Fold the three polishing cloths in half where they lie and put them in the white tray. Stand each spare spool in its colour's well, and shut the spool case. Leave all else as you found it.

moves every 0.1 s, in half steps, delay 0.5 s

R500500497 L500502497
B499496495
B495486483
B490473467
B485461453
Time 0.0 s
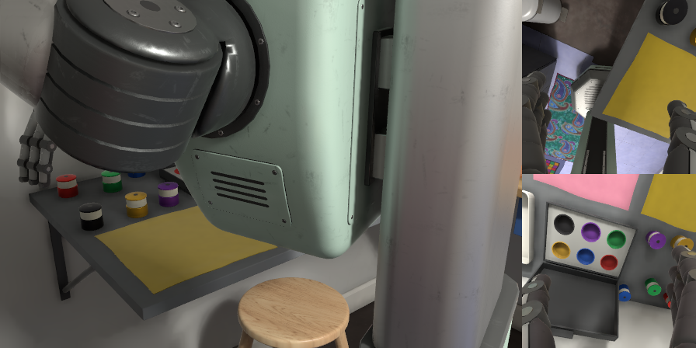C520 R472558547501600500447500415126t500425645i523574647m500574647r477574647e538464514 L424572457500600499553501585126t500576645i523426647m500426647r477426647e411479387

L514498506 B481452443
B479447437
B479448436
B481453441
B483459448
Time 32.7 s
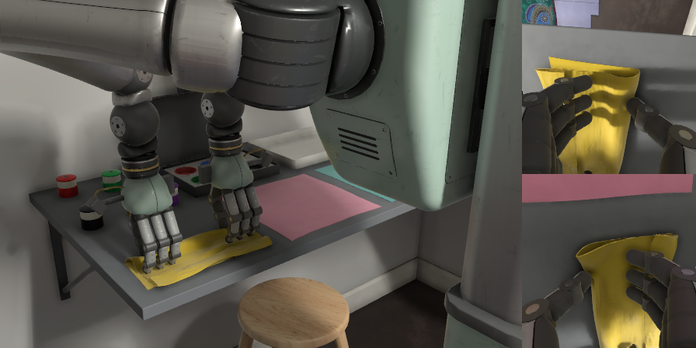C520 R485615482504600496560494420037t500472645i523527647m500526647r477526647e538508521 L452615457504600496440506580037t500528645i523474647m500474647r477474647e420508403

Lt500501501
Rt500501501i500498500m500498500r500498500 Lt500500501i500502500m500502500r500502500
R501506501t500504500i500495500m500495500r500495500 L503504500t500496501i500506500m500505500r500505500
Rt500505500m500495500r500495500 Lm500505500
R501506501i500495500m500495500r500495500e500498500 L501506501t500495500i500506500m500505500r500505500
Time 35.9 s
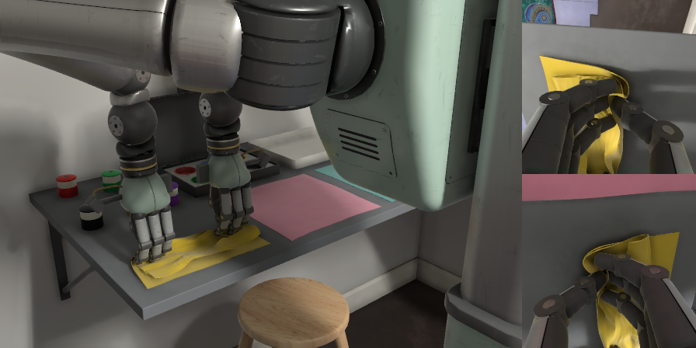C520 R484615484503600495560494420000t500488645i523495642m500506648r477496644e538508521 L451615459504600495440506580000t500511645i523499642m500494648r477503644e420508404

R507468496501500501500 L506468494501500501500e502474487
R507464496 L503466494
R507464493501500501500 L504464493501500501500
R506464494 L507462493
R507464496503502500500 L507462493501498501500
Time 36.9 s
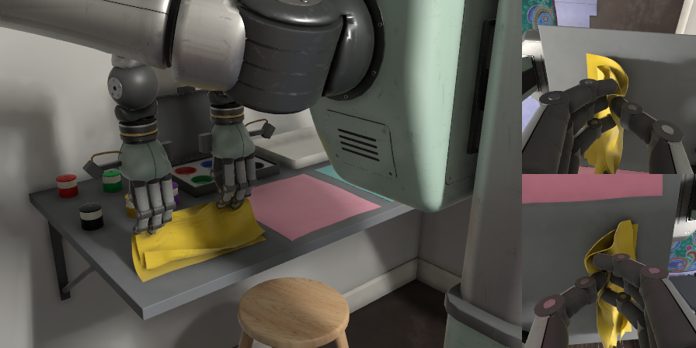C520 R486599482502600497561497421000t500489645i523494641m500506648r477496644e541498521 L452598456502600498440503580000t500511645i523499642m500494648r477504644e420499398

R506472494501500501500e507466490 L504472496
R506478494e507468490 L503476494
R506482497501500501500e507470490 L504482496500500503500
R504488499e504478493 L503488497
R504494499 L504494499500500500500
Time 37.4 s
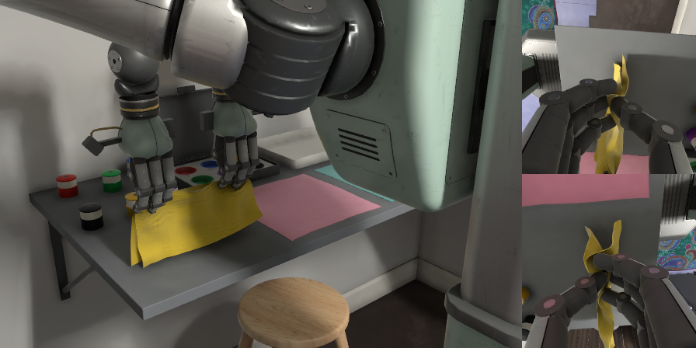C520 R487590481501600499560498420000t500488645i523494641m500506648r477496644e543491521 L453589455501600499440501580000t500511645i523499642m500494648r477504644e422491394

hold
hold
hold
L501502499
hold
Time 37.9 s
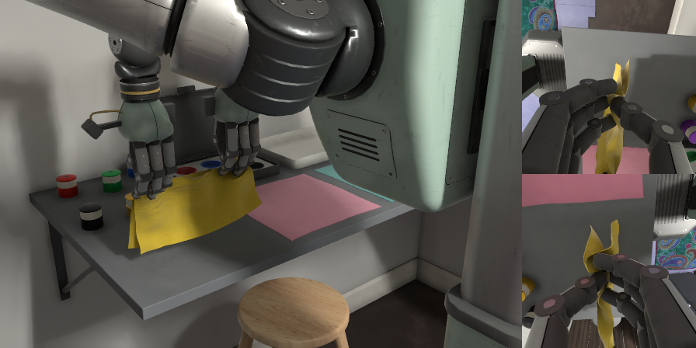C520 R487583480500600500561500420000t500489645i523494641m500506648r477496644e545483518 L454583454500600500440500580000t500511645i523499642m500494648r477504644e423488392

hold
hold
hold
hold
hold
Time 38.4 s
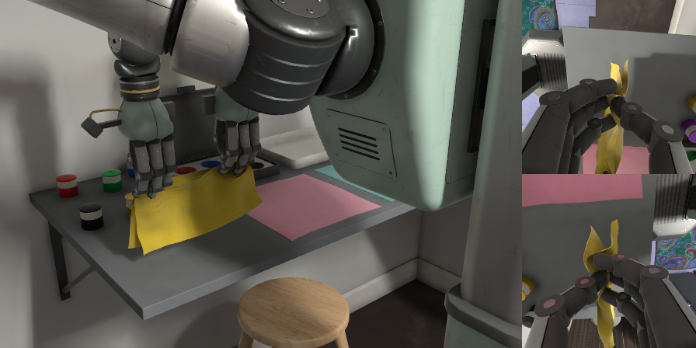C520 R488583479500600500561500420000t500489645i523494641m500506648r477496644e545483518 L454582454500600500440500580000t500511645i523499642m500494648r477504644e423488392

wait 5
R506502494 L509502495
R510504488 L513504488
R515504483 L513504485
R515506483 L513504485
R514508486 L514506486
R514510486 L514510486
R514512486 L513512485
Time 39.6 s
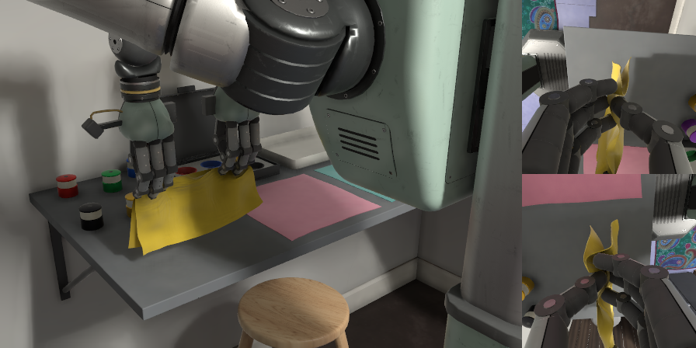C520 R488583479500600500561500420000t500489645i523494641m500506648r477496644e545483518 L454582454500600500440500580000t500511645i523499642m500494648r477504644e423488392

R512514486 L513514485
R512518486 L512518486
R510522490 L510520490
R504522502 L503520500r500507496
R497518511 L494520508
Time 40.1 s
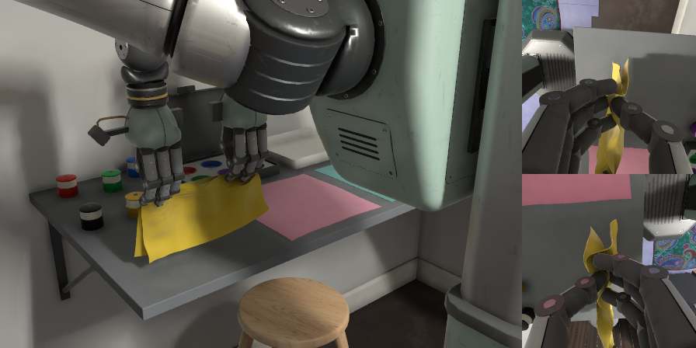C520 R491584474500600500561500420000t500489645i523494641m500506648r477496644e544484518 L458584449500600500440500580000t500511645i523499642m500494648r477504644e422489390

R491516517 L488518517
R488516520 L488516520
R487516521 L487514521
R487514521 L485514519
R487512521 L487512518
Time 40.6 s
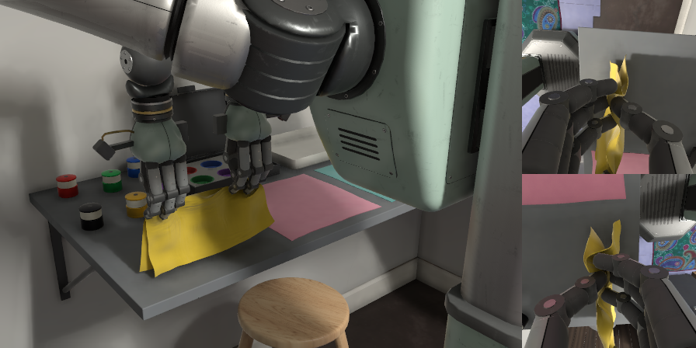C520 R492589473500600500561500420000t500489645i523494641m500506648r477496644e542487518 L459589448500600500440500580000t500511645i523499642m500493648r477504644e422491390

R488512520 L488512520
R488512520 L487512521
R488514520 L487514521
R488516522 L487514521e502500517
R487516521 L487516518e504502518
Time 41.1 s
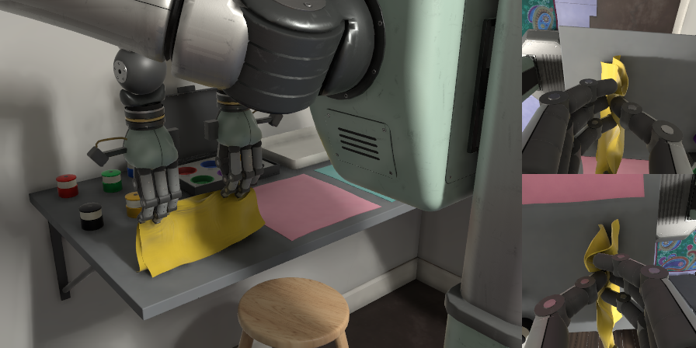C520 R488593478500600500561500420000t500489645i523494641m500506648r477496644e542490519 L455593453501600500440500580000t500511645i523499642m500493648r477504644e421494394

R488516520 L487516518e502504517
R490518518 L487518518
R490518518 L488518520
R490518518e493506496 L490518518
R488518520 L488518517
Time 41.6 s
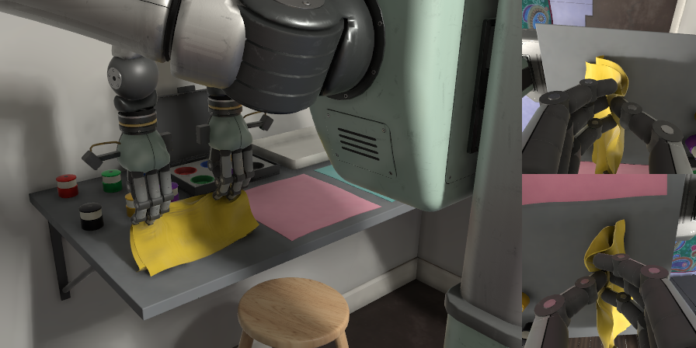C520 R484597484500600500561500420000t500489645i523494641m500506648r477496644e541492520 L451596459500600500440500580000t500511645i523499642m500493648r477504644e421495398

R488518520 L488518517
R490518518 L488518517
R490518518 L490518518
R491520517 L490518518
R491518517 L490518515
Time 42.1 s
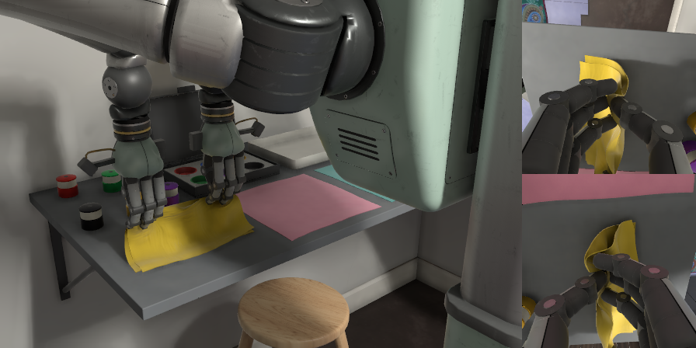C520 R480601488500600500561500420000t500489645i523494641m500506648r477496644e539495519 L447601464500600500440500580000t500511645i523499642m500493648r477504644e421497403

R491518517 L490518515
R491518517 L490518515
R491516517 L490516515
R490514515 L491514514
R490514515 L491514514
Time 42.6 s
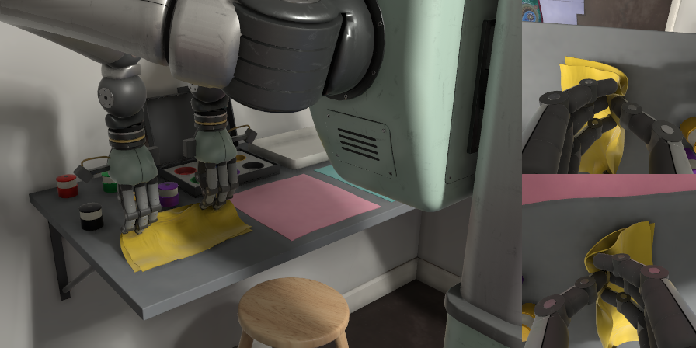C520 R476606494500600500561500420000t500489645i523494641m500506648r477496644e538498519 L443606469500600500440500580000t500511645i523499642m500493648r477505644e422500407

R493514515 L491512514
R493512515 L491510514
R493510513 L491510514
R493508513 L491510514
R493508515 L491508514
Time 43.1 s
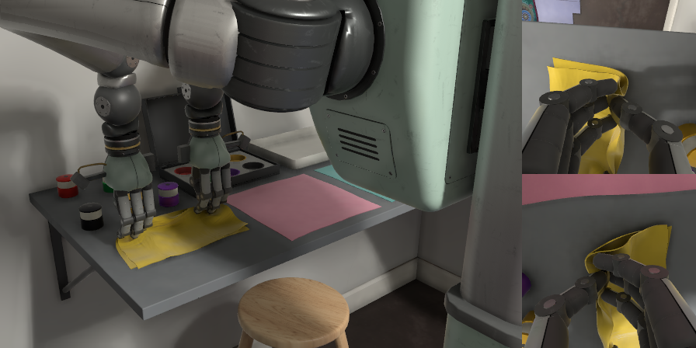C520 R473611498500600500561500420000t500489645i523494641m500506648r477496644e536502518 L440610473500600500440500580000t500510645i523499642m500493648r477505644e422503411

R493506515 L493506513
R494506511 L494506511
L497504506
R501502501
hold
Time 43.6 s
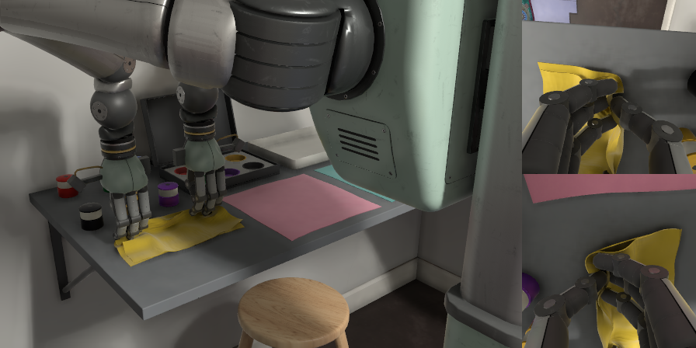C520 R470613502500600500561500420000t500489645i523494641m500506648r477496644e534504517 L437613477500600500440500580000t500510645i523499642m500493648r477504644e423504414

hold
R501500501 L500502503m500518492
R498500504t500514492i500507502m500491495r500501499 L497502506t500486492i500495502m500510495r500498499
R498502507t500498498i500516504m500507499r500517502 L497502506t500503498i500484504m500494498r500482502
R500502506t500486500i500529505m500512499r500523502 L497502506t500516500i500478504m500484498r500477502
R498500504t500482501m500515499r500521501 L498502504t500519501i500481503r500480502
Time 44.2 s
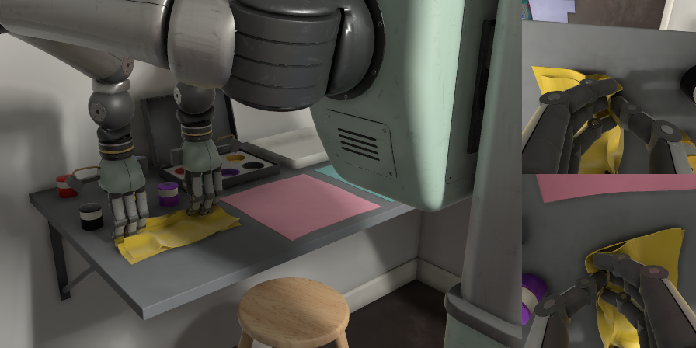C520 R468614504500600500561500420000t500489645i523494641m500506648r477496644e533506516 L435614479500600500440500580000t500510645i523499642m500493648r477504644e423505416

R498498504t500485502i500517502m500514500r500517501 L498500504m500487500r500483501
R498498504t500493500r500509500 L498498504t500507501r500490501
R498498504t500498500i500503500 L500496506e504492507
R498496504 L500494506e505488509
R500492503 L498492504e504492507
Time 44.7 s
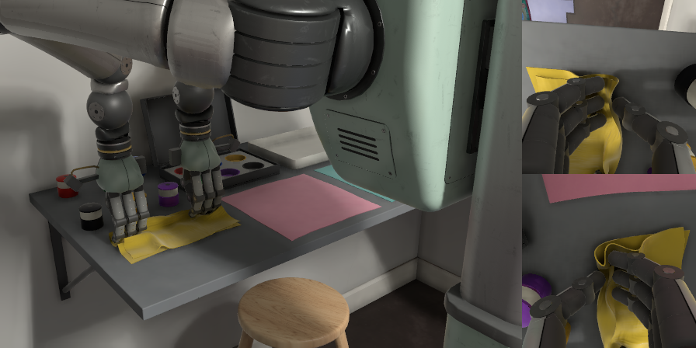C520 R468614506500600500560500420013t500483644i523514646m500514646r477513646e533506516 L434614481500600500440500580015t500516644i523483646m500484646r477487646e424505417

R501486501 L499486501
R501480501 L501480499
R504472499 L504472496
R506470494 L507470496
R509472492 L507472493
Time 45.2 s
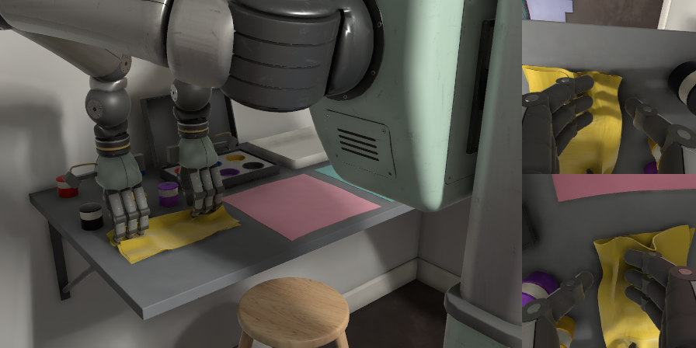C520 R466613507500600500560500420034t500473645i523525647m500525647r477525646e533506515 L433613482500600500440500580035t500527645i523475646m500475646r477475647e424504418

R509478492 L507478490
R506488494 L506488494
L504496499
hold
hold
